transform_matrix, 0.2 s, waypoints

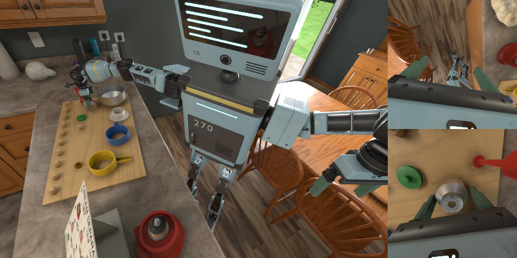R 91 -866 55, 1 -1 -100, -65 -76 0, 82. L 271 403 388, 0 0 -100, 49 -87 0, 110. Base. Camera 652 164 797, -66 -30 -69, -47 88 6
right matrix: 0.759 -0.651 0.012 0.091 -0.651 -0.759 -0.010 -0.866 0.016 0.000 -1.000 0.055; gripper: 0.082
left matrix: 0.874 0.485 0.003 0.271 0.485 -0.874 0.003 0.403 0.004 -0.002 -1.000 0.388; gripper: 0.110
base: 0.000 0.000 0.000

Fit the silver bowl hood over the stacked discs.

right matrix: 0.759 -0.651 0.013 0.090 -0.651 -0.759 -0.013 -0.867 0.019 0.001 -1.000 0.054
